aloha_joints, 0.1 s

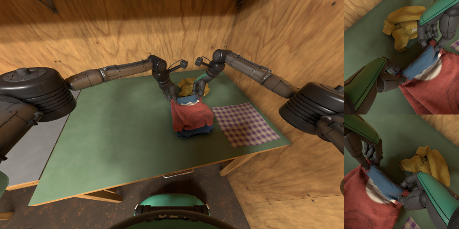R joints 83 26 -76 54 88 -76 5, 606 -142 873, -48 5 -87, 81 41 -42, 5, tips 13 47 122, 22 65 126, 4 69 125, -13 63 122, -27 64 109. L joints 91 18 -94 66 88 -63 50, 576 -14 871, -43 -24 -87, -90 11 42, 3, tips 20 -54 123, 21 -72 126, 4 -71 124, -12 -64 121, -27 -69 109. Torso joints 244. Base. Head 0 43. Camera 136 0 1292, 64 0 -77, 0 -100 0
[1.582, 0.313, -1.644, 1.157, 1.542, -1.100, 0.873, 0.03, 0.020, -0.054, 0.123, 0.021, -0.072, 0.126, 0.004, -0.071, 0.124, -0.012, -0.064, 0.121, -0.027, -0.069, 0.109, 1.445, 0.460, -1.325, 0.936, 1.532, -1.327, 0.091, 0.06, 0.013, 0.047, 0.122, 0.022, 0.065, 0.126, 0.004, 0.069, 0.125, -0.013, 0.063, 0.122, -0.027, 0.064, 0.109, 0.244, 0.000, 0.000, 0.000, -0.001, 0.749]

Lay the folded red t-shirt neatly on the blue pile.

[1.581, 0.315, -1.646, 1.161, 1.539, -1.099, 0.877, 0.00, 0.019, -0.073, 0.113, 0.021, -0.055, 0.122, 0.004, -0.067, 0.123, -0.012, -0.065, 0.121, -0.027, -0.070, 0.109, 1.442, 0.464, -1.325, 0.943, 1.530, -1.324, 0.094, 0.00, 0.018, 0.064, 0.113, 0.021, 0.049, 0.121, 0.004, 0.063, 0.123, -0.013, 0.063, 0.122, -0.027, 0.066, 0.109, 0.244, 0.000, 0.000, 0.000, -0.003, 0.750]
